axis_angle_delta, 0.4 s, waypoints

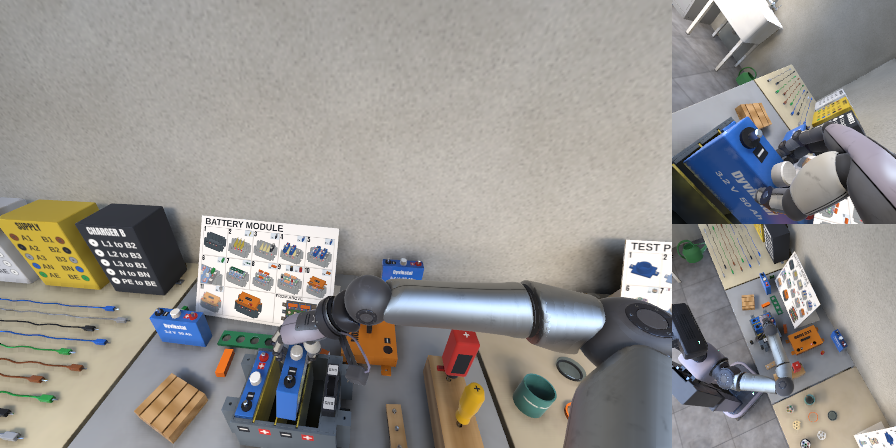R 428 -45 210, 12 10 -99, 40 91 14, 30, tips 13 17 104, 20 59 105, 5 59 106, -9 36 47. Base. Head -18 32. Camera 138 -30 666, 81 -26 -53, -30 -95 0

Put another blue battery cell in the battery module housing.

position: -0.2 0.4 0.0; rotation: -0.29 -0.96 0.00 2.9; gripper: 1.5; thumb: 0.3 3.5 -1.4; index: -0.2 -1.7 -0.5; middle: -0.1 -1.8 -0.8; ring: 0.0 0.0 0.0
base: 0.0 0.0 0.0
